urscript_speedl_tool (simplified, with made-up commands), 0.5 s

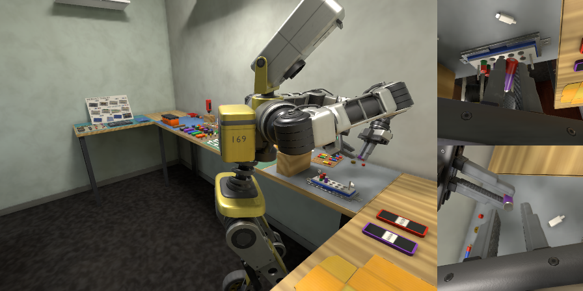R 542 345 835, 85 53 5, -28 52 -81, 26. L 599 368 842, -47 85 -23, 14 -18 -97, 12. Base. Camera 498, -1 33 94, 100 4 0

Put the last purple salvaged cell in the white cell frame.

right: speedl(in_tool([0.005, -0.004, 0.004, 0.02, 0.05, 0.01]), a=5)
right: rq_move(194)
left: speedl(in_tool([0.001, 0.000, -0.001, -0.01, 0.01, 0.00]), a=5)
left: rq_move(254)
set_base([0.000, 0.000, 0.000])
